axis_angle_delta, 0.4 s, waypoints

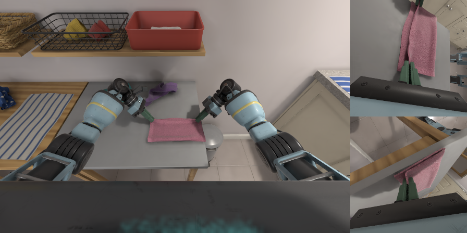R 545 -117 29, -24 61 -75, -95 0 30, 3. L 542 120 35, -24 -62 -75, -95 -1 31, 3. Base. Head 0 52. Camera 131 0 581, 62 0 -79, 0 -100 0

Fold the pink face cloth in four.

right position: 0.0 0.0 -0.1; rotation: 0.42 0.71 -0.56 0.1; gripper: 1.3
left position: 0.2 0.0 0.0; rotation: -0.98 -0.20 0.02 0.5; gripper: 1.3
base: 0.0 0.0 0.0
